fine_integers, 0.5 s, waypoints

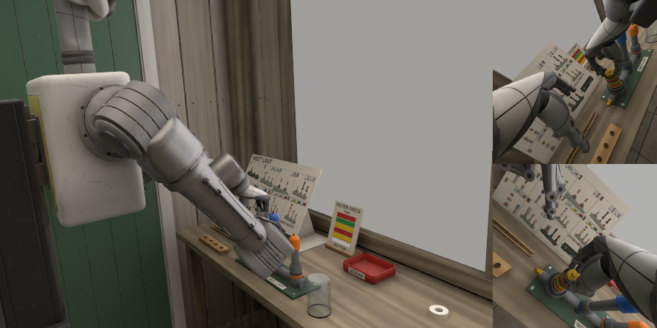R 518 117 130, 0 -1 -100, 99 15 0, 23, tips 15 30 134, 25 69 135, 7 70 135, -11 44 70. L 502 271 183, 4 -3 -100, -86 50 -5, 104, tips 9 10 133, 26 -112 135, 6 -113 135, -11 -43 71. Base. Camera -111 -901 585, 50 84 -21, 85 -53 -7
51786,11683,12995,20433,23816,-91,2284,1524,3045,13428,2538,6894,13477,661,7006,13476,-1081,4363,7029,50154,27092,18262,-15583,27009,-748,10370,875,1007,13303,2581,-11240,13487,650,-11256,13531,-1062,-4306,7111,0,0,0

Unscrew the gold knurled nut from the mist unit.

51816,11543,13052,3984,31157,-44,784,1686,5003,12852,2465,6170,13292,610,6365,13234,-1080,4349,6439,50203,27033,18253,-15528,27137,-765,10370,876,996,13307,2488,-11247,13484,650,-11256,13531,-1048,-4286,7126,7,3,-2
